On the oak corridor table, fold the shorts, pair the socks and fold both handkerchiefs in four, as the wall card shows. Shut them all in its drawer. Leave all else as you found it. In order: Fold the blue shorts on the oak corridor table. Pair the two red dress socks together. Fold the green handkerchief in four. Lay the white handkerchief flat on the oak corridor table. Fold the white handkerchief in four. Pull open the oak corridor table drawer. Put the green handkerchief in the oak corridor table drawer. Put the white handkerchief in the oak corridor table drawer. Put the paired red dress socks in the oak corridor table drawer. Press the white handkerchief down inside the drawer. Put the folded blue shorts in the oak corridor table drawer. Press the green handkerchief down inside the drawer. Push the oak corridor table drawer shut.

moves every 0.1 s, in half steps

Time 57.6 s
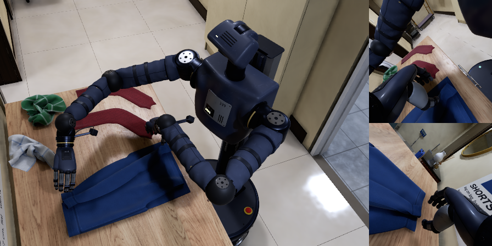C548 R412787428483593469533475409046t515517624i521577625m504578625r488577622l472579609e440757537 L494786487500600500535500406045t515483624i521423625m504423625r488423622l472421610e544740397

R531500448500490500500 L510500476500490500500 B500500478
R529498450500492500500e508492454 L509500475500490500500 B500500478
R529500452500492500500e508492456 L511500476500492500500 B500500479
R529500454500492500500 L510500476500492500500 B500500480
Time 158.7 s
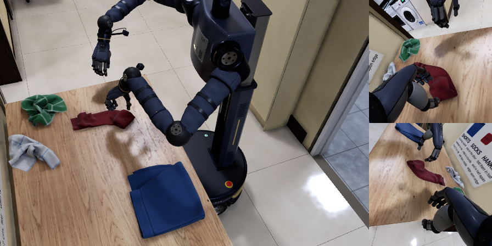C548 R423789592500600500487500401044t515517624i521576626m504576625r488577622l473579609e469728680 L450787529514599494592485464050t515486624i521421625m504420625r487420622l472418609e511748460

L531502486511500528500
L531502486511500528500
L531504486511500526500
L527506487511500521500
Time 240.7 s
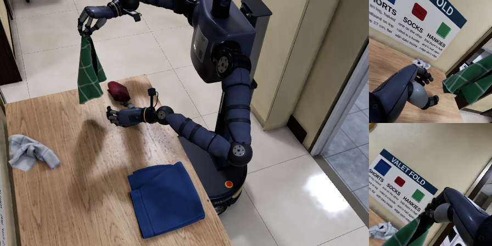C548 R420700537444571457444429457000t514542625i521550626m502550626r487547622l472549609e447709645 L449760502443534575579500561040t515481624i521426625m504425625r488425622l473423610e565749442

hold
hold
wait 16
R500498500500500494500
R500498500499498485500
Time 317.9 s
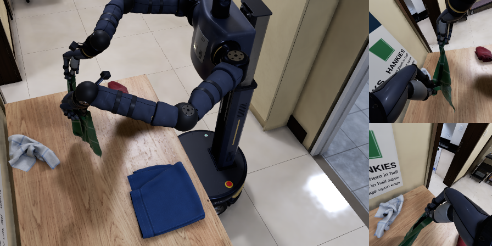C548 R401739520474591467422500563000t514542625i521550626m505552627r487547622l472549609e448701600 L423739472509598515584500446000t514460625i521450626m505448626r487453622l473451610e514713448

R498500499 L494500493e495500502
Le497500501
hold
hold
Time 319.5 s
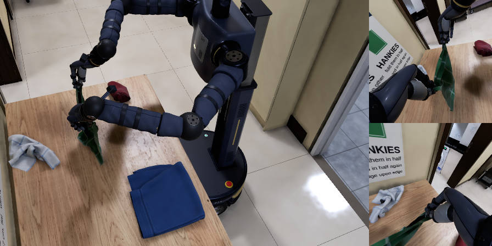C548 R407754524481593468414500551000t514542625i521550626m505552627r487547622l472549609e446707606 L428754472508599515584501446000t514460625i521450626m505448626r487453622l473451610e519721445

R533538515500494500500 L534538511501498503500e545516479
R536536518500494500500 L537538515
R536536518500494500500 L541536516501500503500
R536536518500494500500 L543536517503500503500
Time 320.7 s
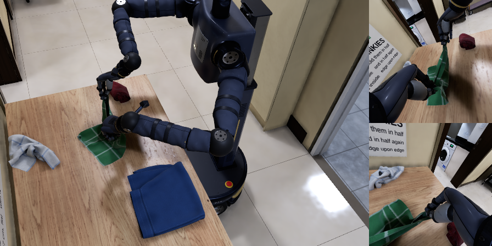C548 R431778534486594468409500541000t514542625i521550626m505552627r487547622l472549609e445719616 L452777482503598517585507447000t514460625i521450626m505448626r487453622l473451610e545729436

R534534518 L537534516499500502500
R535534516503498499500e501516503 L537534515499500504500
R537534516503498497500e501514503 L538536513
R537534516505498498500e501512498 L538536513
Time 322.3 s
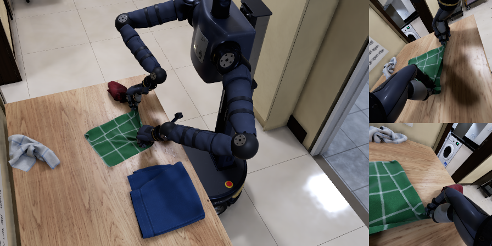C548 R460804545494598483405500531000t514543624i522550626m505552627r487547622l472549609e448734611 L482804494497599513584509447000t514460625i521450626m505448626r487453622l473451610e565730435

L508508501
R500502504
hold
hold
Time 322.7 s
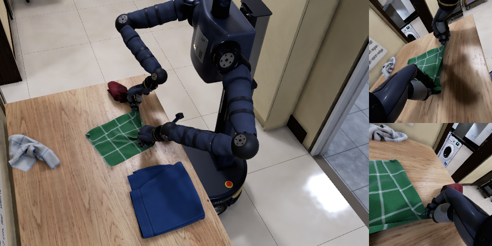C548 R461805546495598484405500531000t514543624i522550626m505552627r487547622l472549609e448735611 L482805495497599513584509447000t514459625i521450626m505447627r487453622l473451610e566731435

hold
R500500500
hold
R499500502
hold
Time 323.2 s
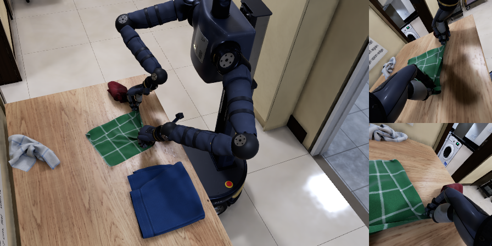C548 R461805546495598484405500531000t514543624i522550626m505552627r487547622l472549609e448735611 L482805495497599513584509447000t514459625i521449626m505447627r487453622l473451610e566731435

hold
hold
hold
hold
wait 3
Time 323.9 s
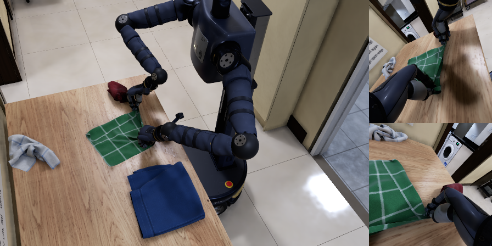C548 R461805546495599484405500531000t514543624i522550625m505552627r487547622l472549609e448735611 L482805495497599513584509447000t514459625i521449626m505447627r487453622l473451610e566731435

hold
hold
hold
hold
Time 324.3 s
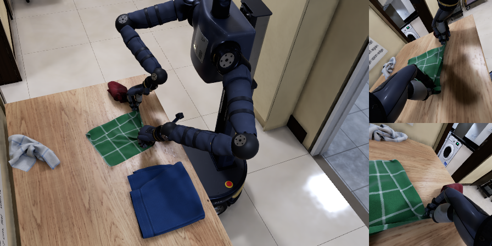C548 R461805546495598484405500531000t514543624i522550625m505552627r487547622l472549609e448735611 L482805495497599513584509447000t514459625i521449626m505447627r487453622l473451610e566731435

hold
hold
hold
hold
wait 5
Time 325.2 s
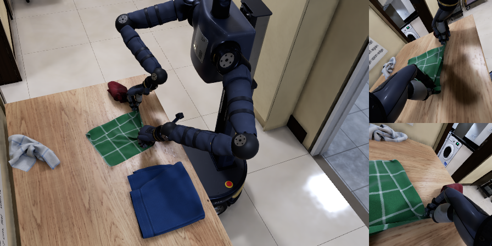C548 R461805546495598484405500531000t514543624i522550625m505553627r487547622l472549609e448735611 L482805495497599513584509447000t514459625i521449626m505447627r487453622l473451610e566731435

hold
hold
hold
hold
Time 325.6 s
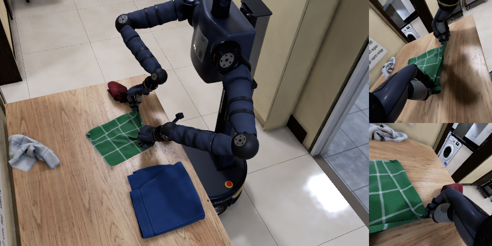C548 R461805546495598484405500531000t514543624i522550625m505553627r487547622l472549609e448735611 L482805495497599513584509447000t514459625i521449626m505447627r487453622l473451610e566731435

hold
hold
hold
hold
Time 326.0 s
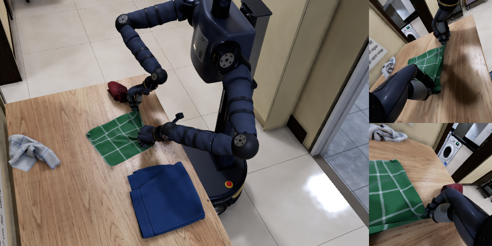C548 R461805546495599484405500531000t513543624i522549625m505553627r487547622l472549609e448735611 L482805495497599513584509447000t514459625i521449626m505447627r487453622l473451610e566731435

hold
hold
hold
hold
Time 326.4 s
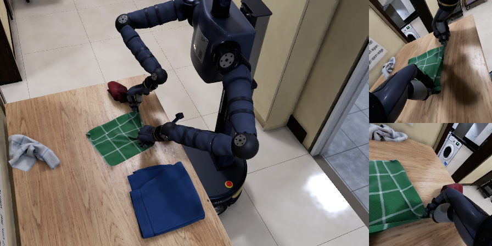C548 R461805546495598484405500531000t513543624i521549625m505553627r487547622l472549609e448735611 L482805495497599513584509447000t514459625i521449626m505447627r487453622l473451610e566731435

hold
hold
hold
hold
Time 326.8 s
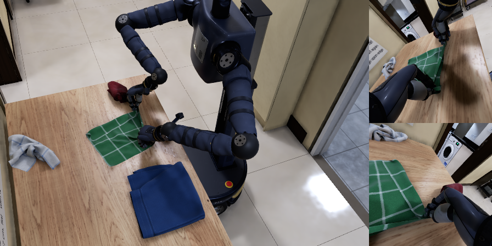C548 R461805546495599484405500531000t513543624i521549625m505553627r487547622l472549609e448735611 L482805495497599513584509447000t514459625i521449626m505447627r487453622l473451610e566731435

hold
hold
hold
hold
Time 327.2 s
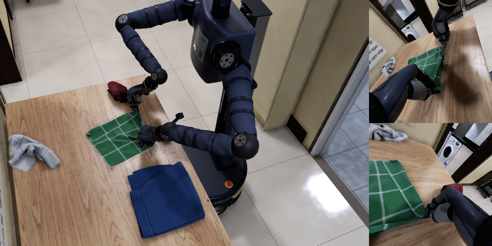C548 R461805546495599484405500531000t513543624i521549625m505552627r487547622l472549609e448735611 L482805495497599513584509447000t514459625i521449626m505447627r487453622l473451610e566731435

hold
hold
hold
hold
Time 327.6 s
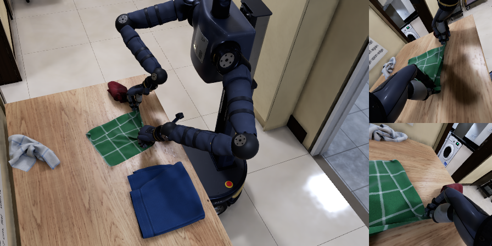C548 R461805546495599484405500531000t513543624i521549625m505552627r487547622l472549609e448735611 L482805495497599513584509447000t514459625i521449626m505447627r487453622l473451610e566731435

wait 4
R500500500
hold
hold
hold
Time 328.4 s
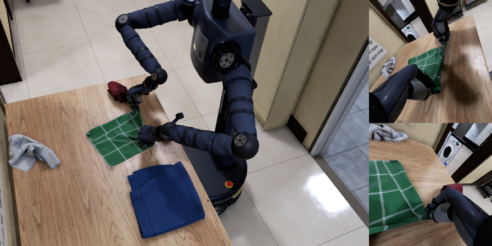C548 R461805546495599484405500531000t513543624i521549625m505552627r487547622l472549609e448735611 L482805495497599513584509447000t514459625i521449626m505447627r487453622l473451610e566731435

hold
hold
hold
hold
hold
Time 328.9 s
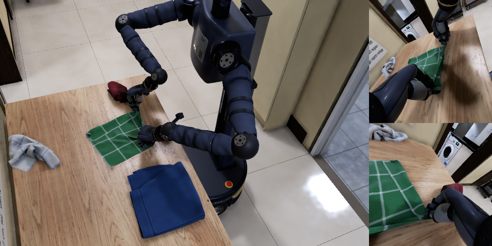C548 R461805546495599484405500531000t513543624i521549625m505552627r487547622l472549609e448735611 L482805495497599513584509447000t514459625i521449626m505447627r487453622l473451610e566731435

L501500496
R503500503t505526487i498487494m499492495r500503501l499503501 L503500499t504472486i499514493m500509495r500497500l498496500
R505500504t503504497i500504500m499507499r499514502l497513502 L506502500t502494496i500497500m499494499r499486501l497488502
R509500505t502480500i500523501m499518499r499523501l499525501 L510502502t501518500i499481501m499481500r499477501l498475501
R510498506t503474501i500527499m500521499r500525500l501526500 L511500504t502528502i497475501m499476500r500476500l500476500
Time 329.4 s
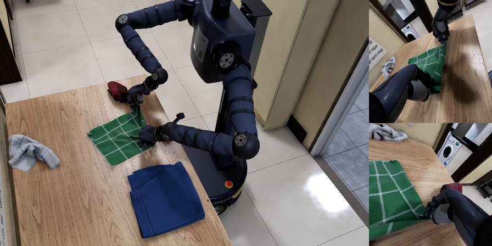C548 R462805547494599484405500531002t514541623i522556626m504560626r486560623l470562611e448735611 L484805495497599512584509447000t514458622i523444626m504441626r487440623l470439611e567730435

R510500506t502471500i499526499r501514499l502517499 L510498506t502531502i498475499r501485499l502482498
R509500504t500485500i499512499m500511500r501508499l502509499 L509498505t500515500i498487498m500490499r501491499l502490498
R507500503t500495500i500503500r501505499l501504499 L507500505r500494499
Rm500503500 L506500502t499500500i499500500
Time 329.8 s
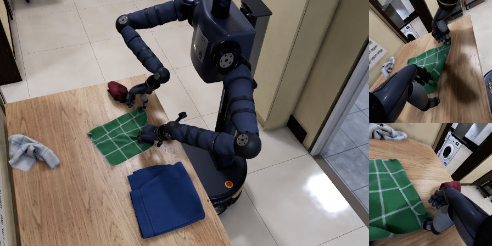C548 R464805548494599484405500530049t515514624i521580625m504578625r487576622l473580610e448736611 L486805496497599512584509447049t515485624i521421625m504422625r487423622l472420609e568730435

R502500501t500501500 Lr500498500
Lt500499500
hold
hold
R503478503503494499500 L504480500
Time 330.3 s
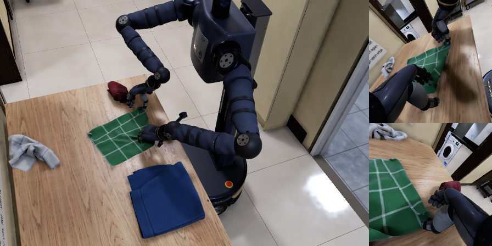C548 R464805548495599484405500530048t515515624i521579625m504578625r488579622l473581609e448736611 L486805496497599512584509447048t515485624i521422625m504422625r487421622l472419609e568730435

R505456508505486498500e491464507 L507460498
R505450510506480500500e487452512 L508454495
R501454509506474500500 L507460494
R497460507506472500500 L504464491497500501500
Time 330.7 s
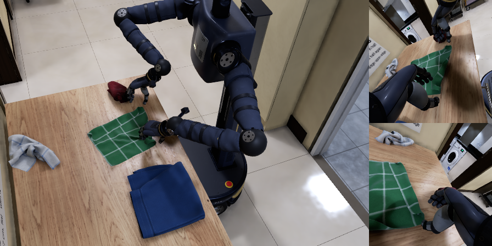C548 R465796550497599487401499517048t515515624i521579625m504578625r488579622l473581609e446727613 L487796495497599512584509447048t515485624i521422625m504421625r487421622l472419609e571725435

R495464507504470500500 L503468493
R493468506504470500500 L501470492
R493468506504470501500 L501472492
R492470503506470502500e494454526 L500474489
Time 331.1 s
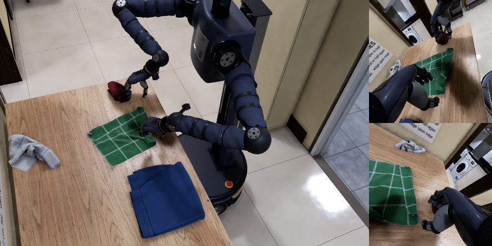C548 R464789551499600490400499495048t515515624i521579625m504578625r488579622l473581609e444719620 L488790493497599511584509447048t515485624i521422625m504421625r487421622l472419609e574721435

R490474503506470502500 L498476489
R489476500504470500500 L496478488499500502500
R487478501504470500500 L494482489
R485482501504470501500 L491484490497500501500
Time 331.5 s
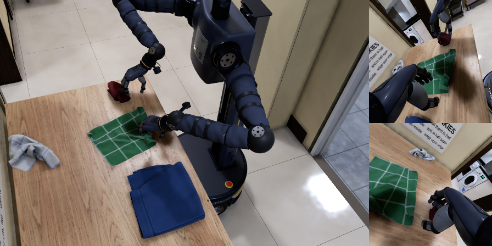C548 R462783551500600494404499472048t515515624i521579625m504578625r488579622l473581609e444711626 L487785491496599511584509447048t515485624i521422625m504421625r487421622l472419609e576720435

R481484499504470501500e504466529 L488486491
R476486495504470501500e505470530 L485488488
R473488492504470501500e504476527 L484492485e493502497
R475494492504472500500 L484496487e493502497
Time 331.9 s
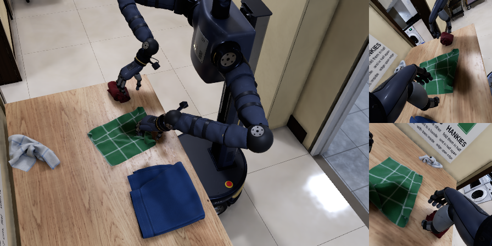C548 R457781551500600498413499452048t515515624i521579625m504578625r488579622l473581609e445705633 L484783488496599510584509447048t515485624i521422625m504421625r487421622l472419609e575720435

R474494490504476501500 L484494487
R481500493502482501500 L488498493497500501500
R485498494502488501500 L491500495
L494500498
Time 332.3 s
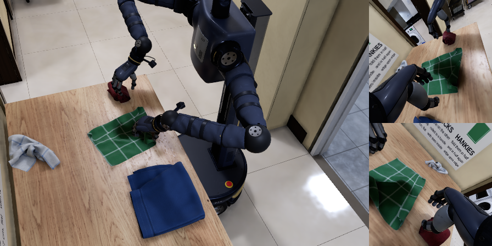C548 R453780549500600500420500439048t515515624i521579625m504578625r488579622l473581609e446703635 L481782486495599509584509447048t515485624i521422625m504421625r487421622l472419609e573720434

hold
R500500500
hold
R500500496t500496500i500504500m500504500r500505500l500504500 L500500500t500496500i500504500m500504500r500504500l500505500
R497500475t500487500i500512500m500513500r500513500l500509499 L493500502501502503500t500488500i500512500m500512500r500512500l500513500
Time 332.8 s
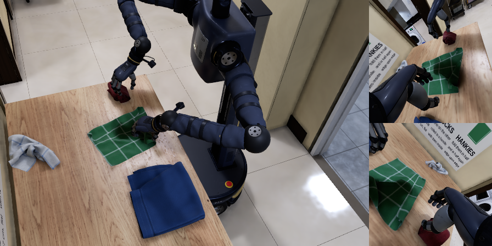C548 R452780549500600500421500439050t515515624i521579625m504579625r488580622l473582609e445703635 L481782486495599509584509447047t515484624i521423625m504422625r487422622l472420609e573720434

R494502450t500479500i500520500m500520500r500517500l500515497 L485502505504506506500t500488500i501512500m500512500r500512500l500513500
R492506426500498500500t500481500i500520500m500522500r500519500l500517494 L479504505506510507500t500489500i500513500m500512500r500512500l500513500
R490508415t500484498m500516499e497506419 L474506505505512508500t500490500i500506500m500510500r500508500l501505500
R490510415500498500500i500506499r500508499l500508496e501508421 L473508509507512509500t500497500i500506500m500505500l501505500
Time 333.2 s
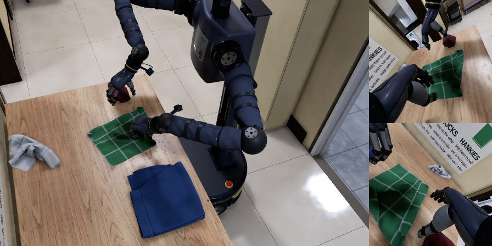C548 R450781535500600500421500439096t515492624i521603625m504604625r488602622l473600605e444704622 L476783487491599513580515442017t515470625i521437626m504437626r487437622l472436609e570722434

R492514422497498501500t500496499i500503499m500503500r500505499e504514429 L475510510507512509500t500496500i500504500m500504500r500505500l500503500
R492520428497498501500e506522434 L477512508505512510500t500498499i500503499l500503500
R491522434e509520439 L478514507505514510500t501490497i500505498m500503499
R493524441499498502500 L481518505507514509500t500498499i500502499m500501499
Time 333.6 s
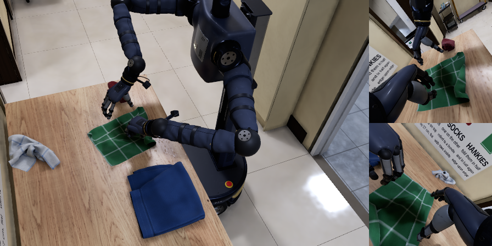C548 R448785519500600500422500438096t515488623i521606624m504607625r488606621l472604602e446708607 L471786489486597518573523435008t516465624i521442625m504442625r487441622l472439609e565726434

R494526448499498502500 L483520504507512509500t500494498i500504499m500502499
R497528454497496501500 L489522502506512511500t500492498i500505499m500502499
R497530463 L490524503505512510500t501490497i500506499m500503499
R496532473 L492526503505512508500
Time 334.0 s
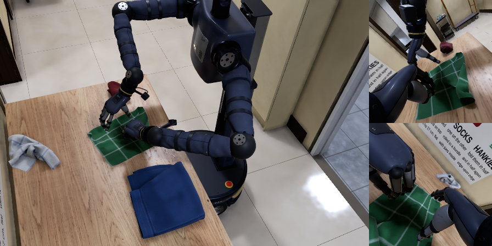C548 R447791509499600499423499436096t515488623i521606624m504607625r488606621l472604602e448714598 L468790490481595524565531430000t516457622i521446624m504444624r487441622l473439609e563731435

R497534480499498502500 L495528502505512508500t499508503i500495502m500498502
R499538487 L496530500505510508500i500495501m500497502
R498538493e505520491 L498534499503508508500m500497501
R501540498e505524493 L502540501
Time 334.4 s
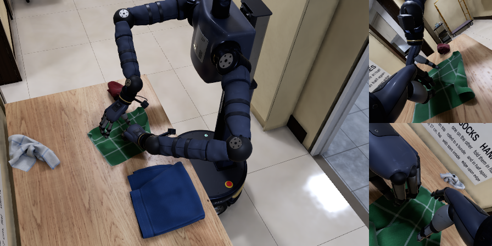C548 R447799505499600499424499435096t515488623i521606624m504607625r488606621l472604602e449719595 L467797491477593529557537427007t515464624i521442625m504442625r487441622l473439609e561736437

R499542502e504524495 L502544501
R501538503 L499540502
R500524500 L497528501500500500500
R501514503
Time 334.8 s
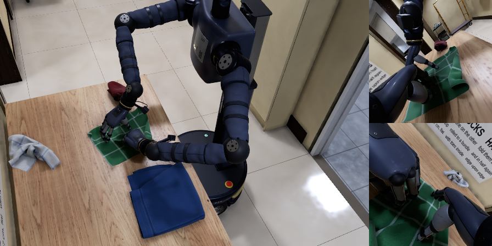C548 R447806505499600499424498435096t515488623i521606624m504607625r488606621l472604602e450724594 L467805491477593530557537427008t515465624i521441625m504442625r487441622l473439609e560741438

R499504502 L502504501
hold
hold
R500504500 L500502500
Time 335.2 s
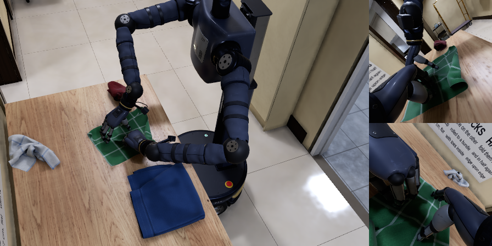C548 R447807506498600499424498435096t515488623i521606624m504607625r488606621l472604602e450724594 L467805491477593530557537427008t515465624i521441625m504442625r487441622l473439609e560741438

R500506500 L500504500
R500508500 L499506502
R500508500 L499506502
L500506500
